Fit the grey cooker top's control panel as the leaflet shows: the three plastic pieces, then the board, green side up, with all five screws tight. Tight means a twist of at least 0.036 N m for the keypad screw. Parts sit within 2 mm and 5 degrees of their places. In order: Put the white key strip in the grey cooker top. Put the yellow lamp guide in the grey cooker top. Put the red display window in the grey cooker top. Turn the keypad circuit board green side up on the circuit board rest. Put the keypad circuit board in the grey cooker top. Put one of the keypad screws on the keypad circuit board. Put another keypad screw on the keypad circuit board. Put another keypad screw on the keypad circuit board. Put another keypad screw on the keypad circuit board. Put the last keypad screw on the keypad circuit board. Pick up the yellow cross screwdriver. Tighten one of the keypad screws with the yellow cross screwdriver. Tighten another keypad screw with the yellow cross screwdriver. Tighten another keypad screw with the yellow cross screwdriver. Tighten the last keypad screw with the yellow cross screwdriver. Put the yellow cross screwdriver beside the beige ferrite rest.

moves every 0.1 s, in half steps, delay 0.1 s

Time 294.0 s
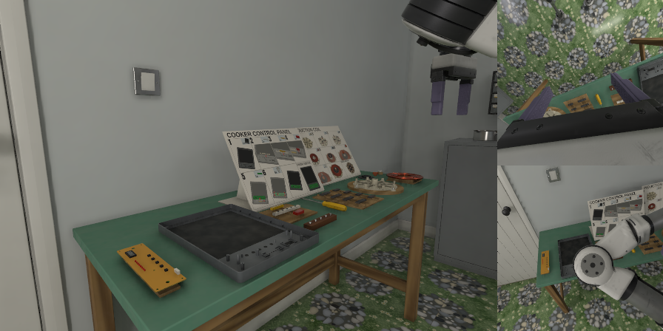C509 R624499416500600500413500451110e570462346

hold
B501499503
B504497512
B508493525
B512489538
B516486549
B520484558
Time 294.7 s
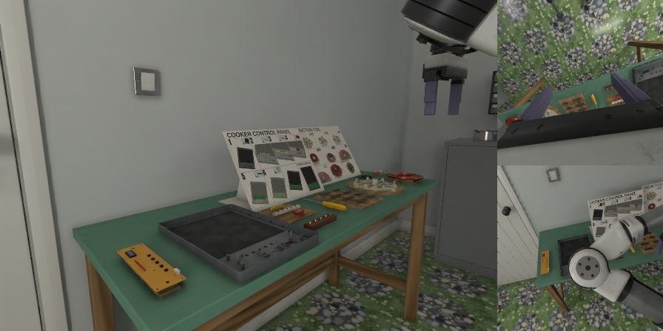C509 R617499415500600500416500445110e568462343

B522482566
B524481572
B526480576
B527480578
B526480578
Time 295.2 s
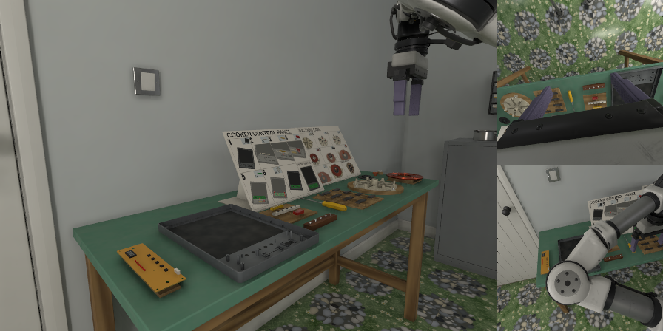C509 R592499411499600500432500427110e561462328

B525480575
B523481570
B521483563
B518485554
B515488544
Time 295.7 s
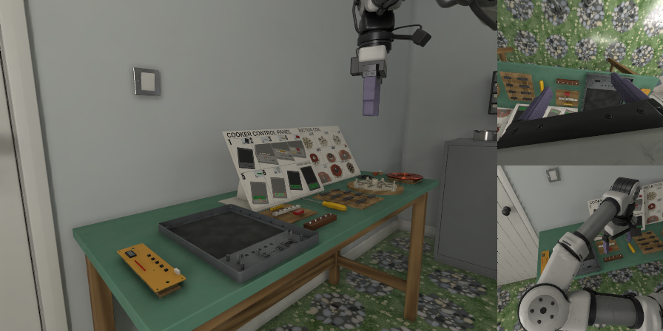C509 R567499399500600500453500412110e559462311

B511491533
B506495521
hold
hold
hold
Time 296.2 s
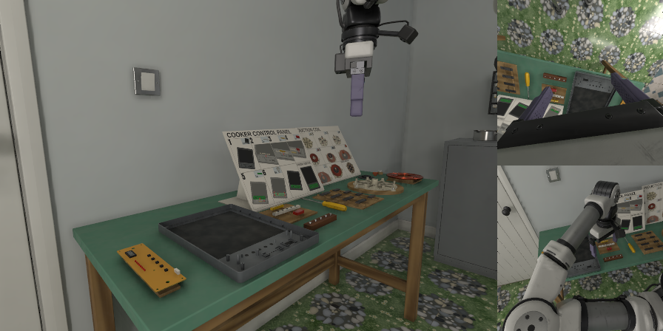C509 R558499392500600500462500407110e559462304

hold
hold
hold
R496508508500484500460
R493516520500464500460
R486530535500436500460
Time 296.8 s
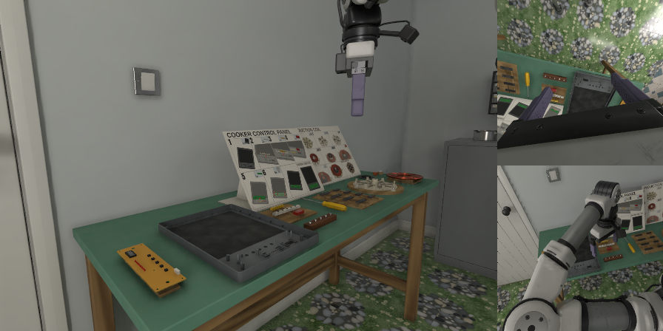C509 R558499393499600500466500406110e559461305

R481540549500414500500e481480536
R477546556500398500460e463504547
R476550559501394502460e454518553
R474550559501392502460e457520553
R475548558501392502462e457526553
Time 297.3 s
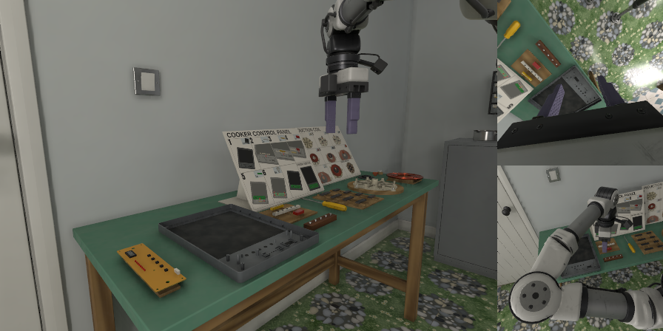C509 R553509405500600500540500408057e553459315

R476548559503392500500e463524554
R476550559503392500500e474504553
R476550559500392500500e471516556
R476548559500392500500e471520558
R476550559500392500500e476512559
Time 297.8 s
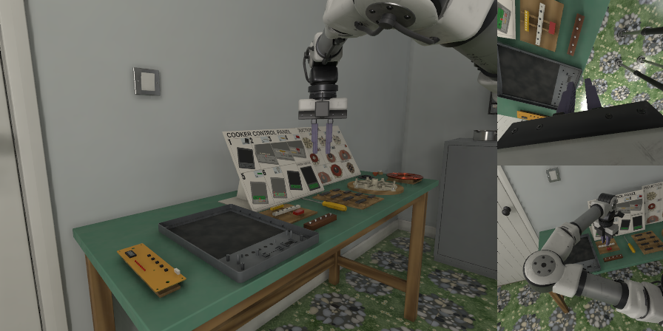C509 R548522420500600500598500480019e544463330

R475548558501392502500
R476548559501392502500
R475548560501392502500
R475548560500392500500
R476548559502392499500
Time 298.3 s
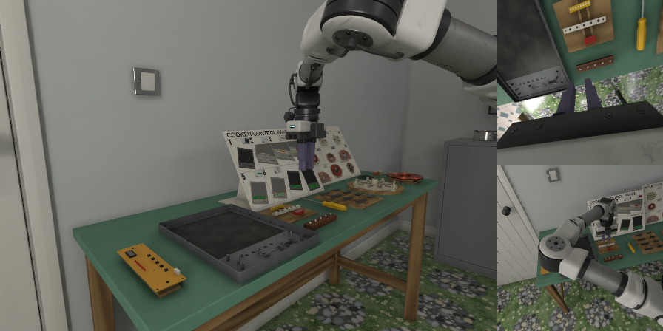C509 R542536436500600499572500569019e540463346

R476548559503392500500e490514561
R476548559501392502500e492518563
R476548559500392500500
R476550559500394500500
R479558550500408500500
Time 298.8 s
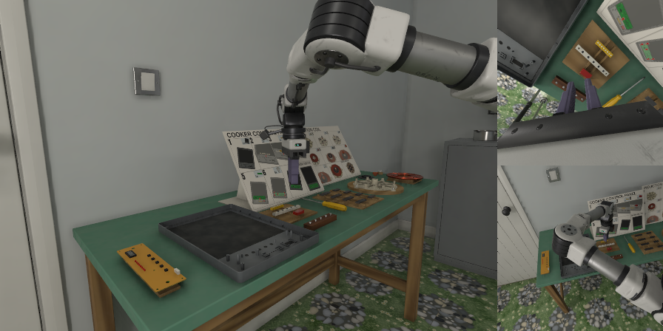C509 R536548451500600500484500599019e538467363

R484566539500430500500
R489560523501458502500
R496544508
R498522501
R500508500
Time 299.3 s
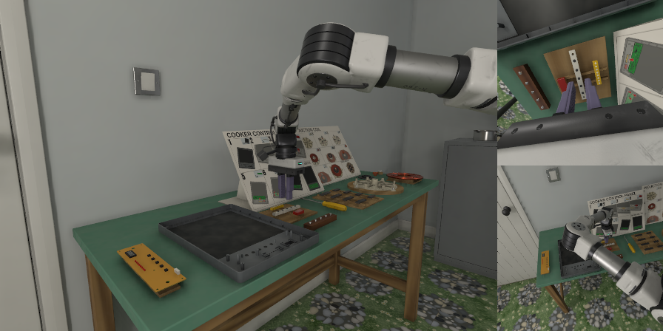C509 R533563459500600500436500577019e537473374

hold
hold
R502508499
R504520499
R506530498
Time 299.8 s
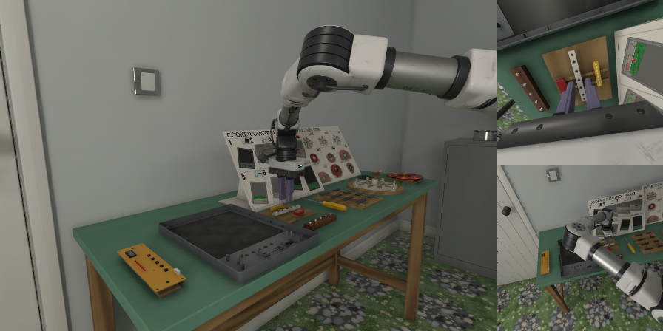C509 R533564459499600500437500577019e537474374

R504532499
R503528500
R501522502
R500512500
hold
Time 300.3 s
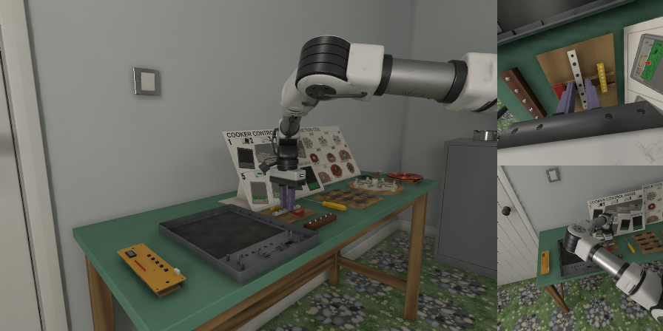C509 R534572459500600500437500577019e536478375

hold
R500500500502500499497
hold
hold
hold
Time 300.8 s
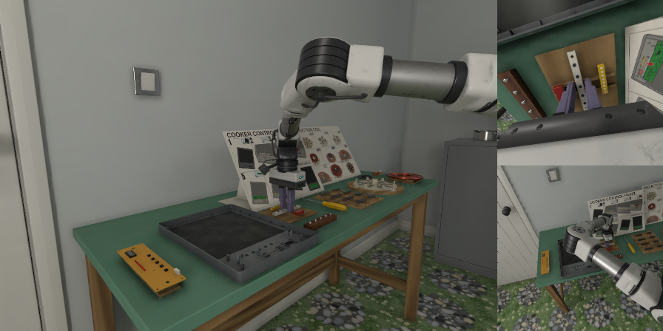C509 R534572459500600501437500577019e536478374

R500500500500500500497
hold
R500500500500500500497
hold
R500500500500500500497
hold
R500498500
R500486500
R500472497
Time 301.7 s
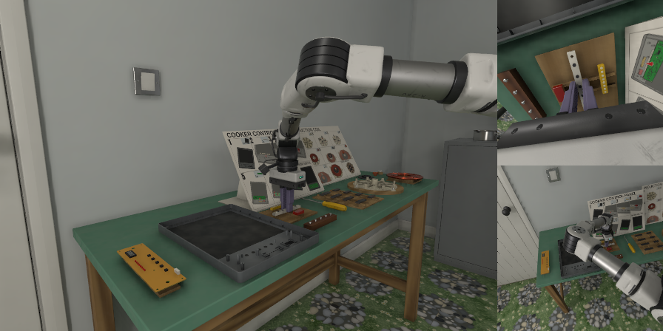C509 R534572459500600501437500578011e536478374

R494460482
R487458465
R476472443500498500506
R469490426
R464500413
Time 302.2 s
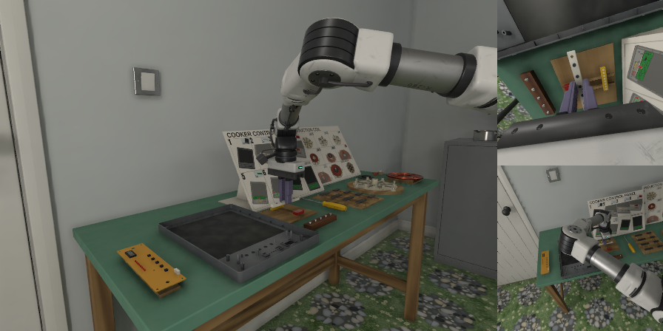C509 R531564453500600501436499577012e536473367

R462502407498498501500
R461500405
R461502405499498498500
R459500403499498498500
R459500403
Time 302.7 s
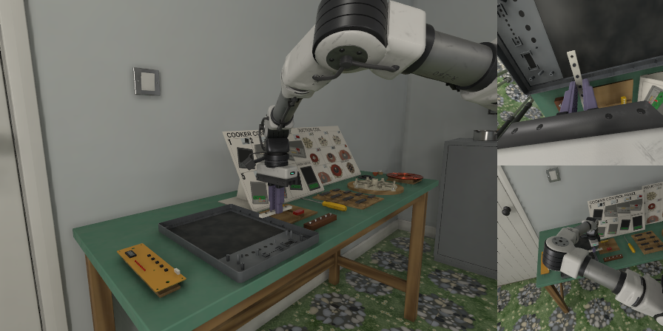C509 R521564429500600501435499576011e538470346

R461500405500498500500
R462502407
R462506411
R467510420498498501500
R478518449
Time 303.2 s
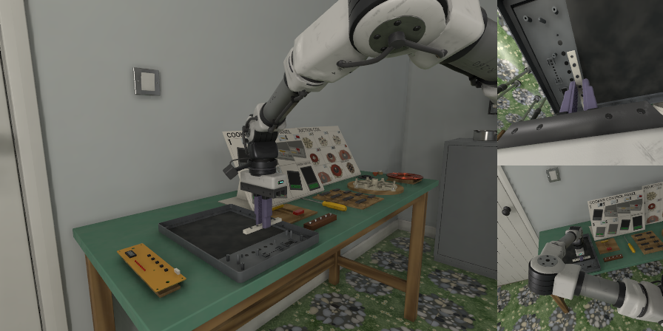C509 R510564405500600501434500575011e543468328

R490524475
R497518492
hold
hold
hold
R501502502
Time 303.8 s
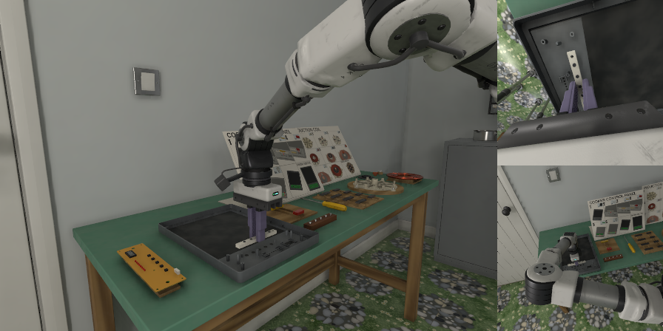C509 R507568398500600500434500575011e544470324

R501506502502500499500
R503508500
R503510498502502499500
R503510498
R503512498e499514496
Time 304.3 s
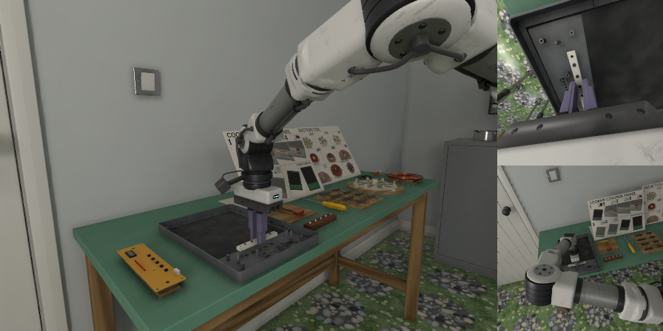C509 R508570398501600501434500575011e544471324

R502512499
R502512499
R502510499
R502510499
R500510500
